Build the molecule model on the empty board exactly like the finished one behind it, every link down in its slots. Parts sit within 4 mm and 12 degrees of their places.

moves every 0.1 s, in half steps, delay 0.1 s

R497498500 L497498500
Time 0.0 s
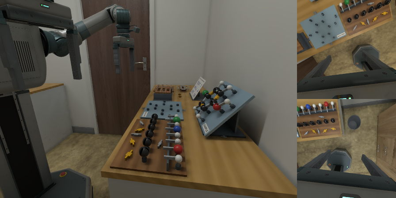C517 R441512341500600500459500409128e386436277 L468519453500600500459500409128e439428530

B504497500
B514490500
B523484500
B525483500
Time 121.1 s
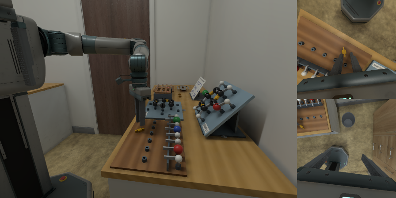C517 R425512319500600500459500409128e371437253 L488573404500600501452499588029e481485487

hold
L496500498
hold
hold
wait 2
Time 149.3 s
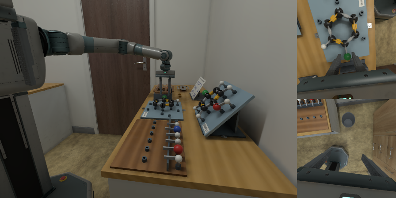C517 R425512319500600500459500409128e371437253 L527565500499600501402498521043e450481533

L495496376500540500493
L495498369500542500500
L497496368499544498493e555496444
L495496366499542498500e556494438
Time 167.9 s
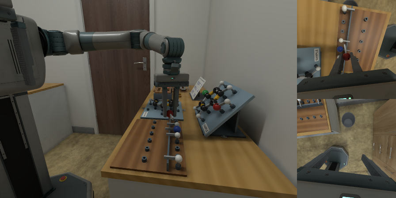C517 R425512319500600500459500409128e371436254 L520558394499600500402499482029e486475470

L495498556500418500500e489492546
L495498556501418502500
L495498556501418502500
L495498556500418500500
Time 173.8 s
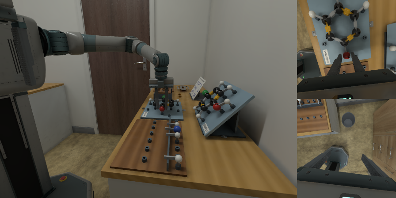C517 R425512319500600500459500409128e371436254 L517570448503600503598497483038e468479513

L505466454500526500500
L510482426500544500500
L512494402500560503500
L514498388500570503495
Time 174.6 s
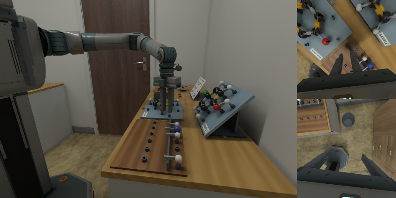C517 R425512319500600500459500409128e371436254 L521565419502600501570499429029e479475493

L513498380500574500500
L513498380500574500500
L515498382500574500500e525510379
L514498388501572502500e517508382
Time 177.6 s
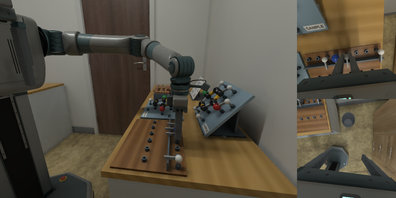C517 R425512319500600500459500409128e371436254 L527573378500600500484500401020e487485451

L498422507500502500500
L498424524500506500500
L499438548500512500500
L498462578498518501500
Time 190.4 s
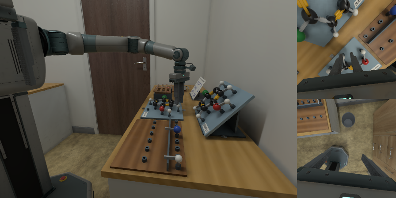C517 R425512319500600500459500409128e371437253 L541564450501600499424500435030e475479502

L474496377500578500500e531498427
L473496376500580500500e532498422
L474496377500580500500
L474498377500580500500
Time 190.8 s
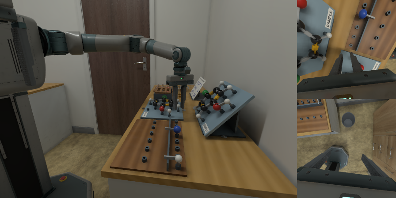C517 R425512319500600500459500409128e371437253 L537565429500600500403500477030e480479491

L474498377498578501500
L474498377498578501500
L474496377499578498500e522504406
L474498377499580498500e519500398
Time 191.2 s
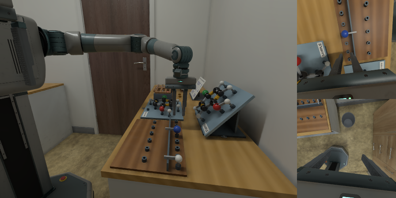C517 R425512319500600500459500409128e371437253 L533565408500600499403500524030e484480476

L474498377499580498500
L475498379500580500500
L474498377500578500500
L475498379500578500500
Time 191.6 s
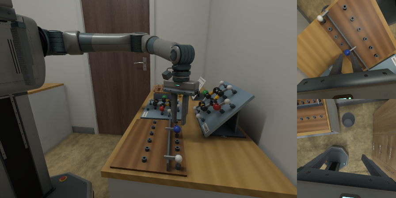C517 R425512319500600500459500409128e371437253 L529565387500600500425500566030e487480460

L474498377497578500500
L475498379497580500500e492512382
L475498382499580498500e484508385
L477496388499578498500e480508383
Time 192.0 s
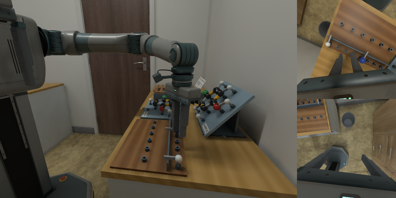C517 R425512319500600500459500409128e371437253 L525565365499600500463500593030e487482441

L478504404499572498500
L482518426499558498500
L488534454499542498500
L495546476
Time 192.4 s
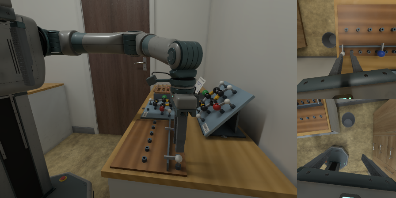C517 R424512318500600500459500409128e371437253 L521566348499600500506500600030e483484423

L497544492
L499536498500502500500
L498522501
hold
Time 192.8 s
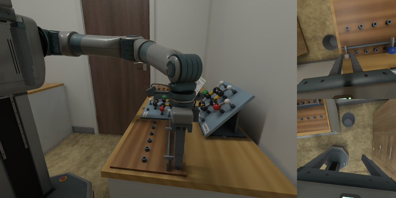C517 R425512319500600500459500409128e371437253 L520573345499600500516500599030e481489419

hold
hold
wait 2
L498498504
L499498506
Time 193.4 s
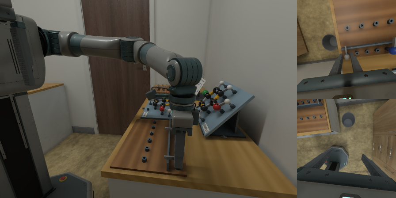C517 R424512319500600500459500409128e371437253 L520575344499600500516500599030e481490418

hold
hold
hold
L497498502500500500487
hold
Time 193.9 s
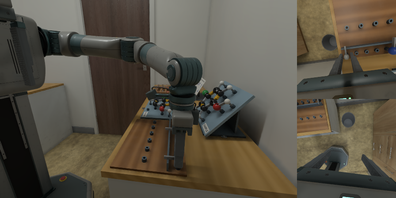C517 R424512319500600500459500409128e371437253 L521575345499600500516500599030e481490419

hold
L500498503
L500496503
L500482503
L498462501
L497438502e502464503
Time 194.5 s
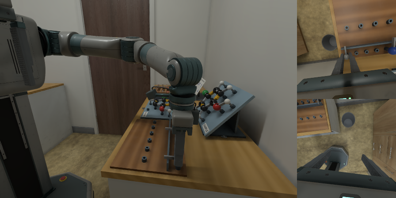C517 R425512319500600500459500409128e371437253 L521574345499600500516500599020e481490419

L496422505500498500500e504454505
L494424519500486500500e508454521
L490438537498470501500
L487462562498450501500
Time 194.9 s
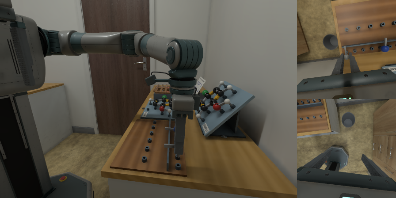C517 R424512319500600500459500409128e371437253 L520563346499600500513500599020e483482421

L484480582498434501500
L480492594501424502500
L478496598501418502500e511486599
L478498598501418502500
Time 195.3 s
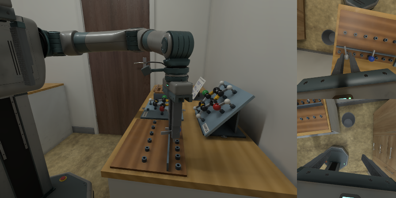C517 R425512319500600500459500409128e371437254 L518558358500600499479501598020e486479437

L478498598501418502500
L478500598501418502500
L480498597500416500500
L480498597500416500500e492494593
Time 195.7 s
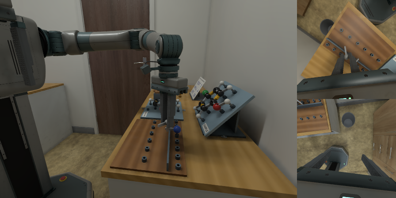C517 R424512319500600500459500409128e371437253 L515558375500600499435501576020e487476455

L478498598500418500500e488490591
L477498597501418502500e484492592
L477500597500418503500e481496589
L477498597500418503500
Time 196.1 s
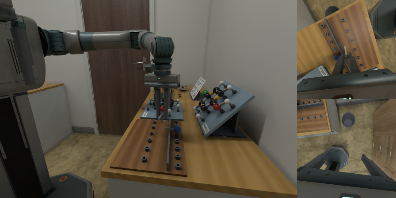C517 R425512319500600500459500409128e371437253 L512558391501600499407501536020e485475472

L480496597501418502500
L478498598501416502500
L478498598501416502500
L478498598500418500500e465498581
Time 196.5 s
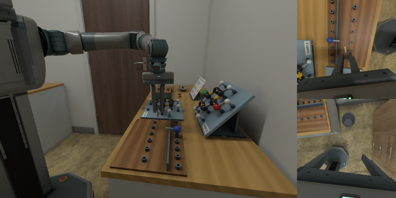C517 R425512319500600500459500409128e371437253 L509558408501600499401501487020e481474488

L477498597500418500500
L477498597500418500500
L479498596501418502500
L479498596501418502500
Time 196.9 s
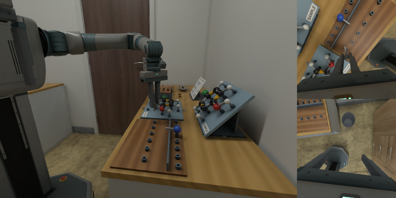C517 R425512319500600500459500409128e371437253 L505558425501600499419500441020e474474504

L480498597501418502500
L477498597500418500500e446500572
L477500597500418500500e446504568
L477508597501418502500e443510567
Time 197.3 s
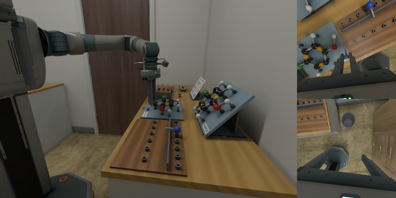C517 R425512319500600500459500409128e371437253 L502558442501600500457500410020e465476518

L479520596501418502500e442516563
L480536587503420500500e449516553
L482544576502424499500
L486538558502440499500
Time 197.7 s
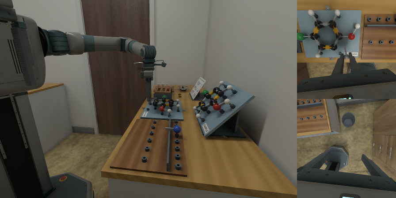C517 R425512319500600500459500409128e371437253 L499562458500600500504500400020e455478529

L490528540500456500500
L494514522500476500500
hold
hold
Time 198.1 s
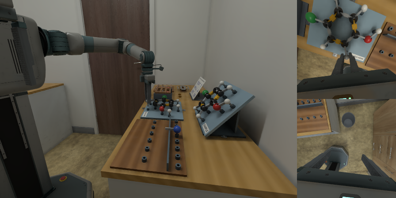C517 R425512319500600500459500409128e371437253 L497568467500600501534501406020e449480534

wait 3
L498496497
L496496495
hold
hold
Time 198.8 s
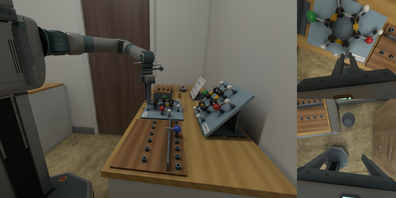C517 R425512319500600500459500409128e371437253 L497568467500600501535501406020e449480534

hold
hold
L498500497
L498502497500498500500
L499506498
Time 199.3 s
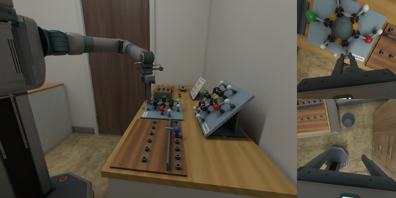C517 R425512319500600500459500409128e371437253 L497568466500600501535501406020e449480534

L499508498
L497510500
L497510500
L497510500
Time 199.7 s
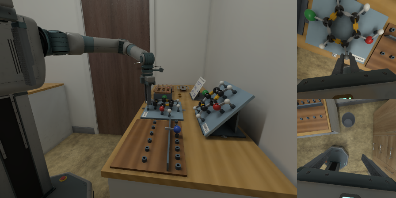C517 R425512319500600500459500409128e371437253 L497570466500600501536501407020e450480533

L499510498
L499510498
L499510498
L497510500
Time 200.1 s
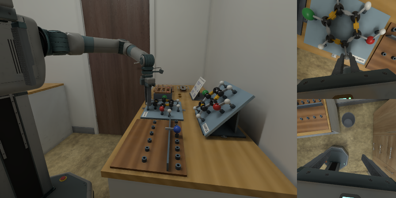C517 R425512319500600500459500409128e371437253 L497572466500600501536501407020e450481533

L497510500
hold
L497502500
hold
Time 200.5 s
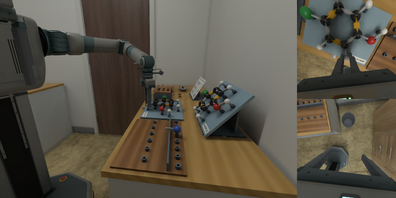C517 R425512319500600500459500409128e371437253 L497574466500600501536501407020e451481533

hold
L497498500500500500510
hold
hold
hold
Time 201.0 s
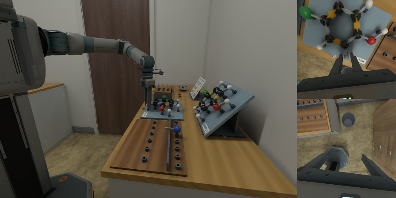C517 R425512319500600500459500409128e371437253 L497574466500600501536501407030e451481533

L499496498
L499482498
L498464497
L495438496
L492418493
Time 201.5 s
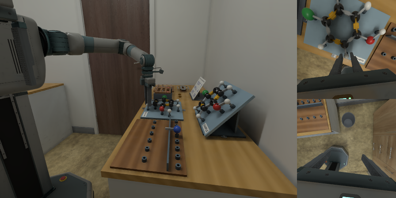C517 R425512319500600500459500409128e371437253 L497571466500600501536501407030e450481533

L483406480
L471400461
L456400441e518470484
L445400426500500500519e528466474
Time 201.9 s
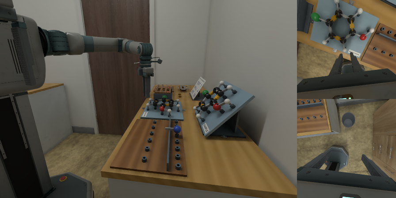C517 R425512319500600500459500409128e371437253 L494555462500600500536500407030e449478534

L439408418e537460463
L438420417500500500528
L438444417
L438466417500500503519
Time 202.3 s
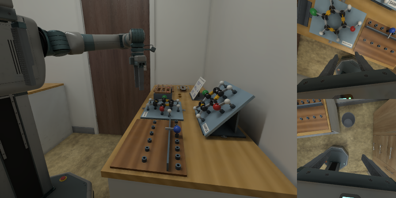C517 R425512319500600500459500409128e371437253 L484540448501600501536500407069e454472529

L438484417
L438494417498500501520
L444496422
L449498431498500501519
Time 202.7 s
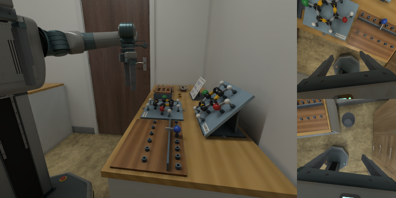C517 R425512319500600500459500409128e371437254 L474537434501600501536500407108e463468519

L461498447
L471498464e523486463
L483498480
hold
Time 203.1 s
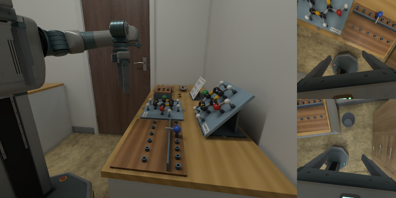C517 R425512319500600500459500409128e371437254 L468537425500600500536500407127e469466510

hold
hold
hold
hold
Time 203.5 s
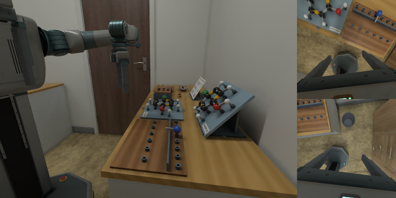C517 R425512319500600500459500409128e371437253 L467537425500600500536500407127e470465509

hold
hold
hold
hold
